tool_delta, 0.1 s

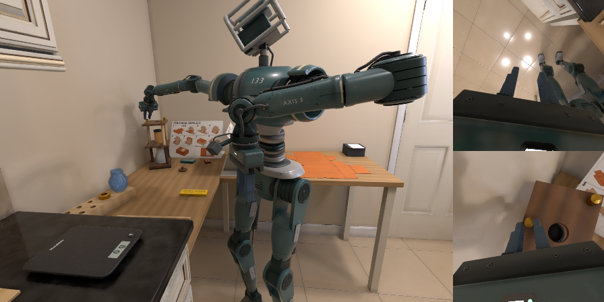R -541 192 1554, -35 81 47, 80 0 60, 20. L 41 265 534, 1 100 0, -30 0 96, 37. Base. Camera 536, -1 28 96, 100 3 0

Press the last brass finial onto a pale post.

R500500501500500500509 L500500500 B500500500
